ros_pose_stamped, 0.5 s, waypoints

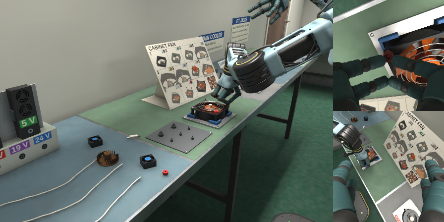R 433 -147 387, 50 63 -60, 82 -57 9, 112, tips 19 -66 131, 19 66 131, -19 66 131, -19 -66 131. L 455 104 52, 13 -5 -99, 34 94 -1, 6, tips 19 11 109, 19 -11 109, -19 -6 109, -19 7 109. Base. Camera 25 1089 462, 55 -74 -39, -80 -60 0
right_pose: {position: {x: 0.4325, y: -0.1471, z: 0.3869}, orientation: {x: -0.782, y: -0.433, z: -0.413, w: 0.173}}
right_gripper: {position: 0.1117}
right_thumb: {thumb_x: 0.0186, thumb_y: -0.0659, thumb_z: 0.1312}
right_index: {index_x: 0.0186, index_y: 0.0657, index_z: 0.1312}
right_middle: {middle_x: -0.0186, middle_y: 0.0657, middle_z: 0.1312}
right_ring: {ring_x: -0.0186, ring_y: -0.0657, ring_z: 0.1312}
left_pose: {position: {x: 0.4552, y: 0.1044, z: 0.0522}, orientation: {x: 0.170, y: 0.983, z: -0.014, w: 0.067}}
left_gripper: {position: 0.0063}
left_thumb: {thumb_x: 0.0186, thumb_y: 0.0112, thumb_z: 0.1089}
left_index: {index_x: 0.0186, index_y: -0.0113, index_z: 0.1091}
left_middle: {middle_x: -0.0186, middle_y: -0.0064, middle_z: 0.1094}
left_ring: {ring_x: -0.0186, ring_y: 0.0070, ring_z: 0.1091}
base: {forward: 0.0000, left: 0.0000, turn_left: 0.000}

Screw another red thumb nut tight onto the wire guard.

right_pose: {position: {x: 0.4326, y: -0.1472, z: 0.3868}, orientation: {x: -0.783, y: -0.435, z: -0.412, w: 0.170}}
left_pose: {position: {x: 0.4391, y: 0.0925, z: 0.0522}, orientation: {x: 0.674, y: 0.736, z: -0.046, w: 0.052}}
left_gripper: {position: 0.0000}
left_thumb: {thumb_x: 0.0186, thumb_y: 0.0004, thumb_z: 0.1006}
left_index: {index_x: 0.0186, index_y: 0.0034, index_z: 0.0975}
left_middle: {middle_x: -0.0186, middle_y: 0.0054, middle_z: 0.0977}
left_ring: {ring_x: -0.0186, ring_y: -0.0053, ring_z: 0.0975}
base: {forward: 0.0000, left: 0.0001, turn_left: 0.000}
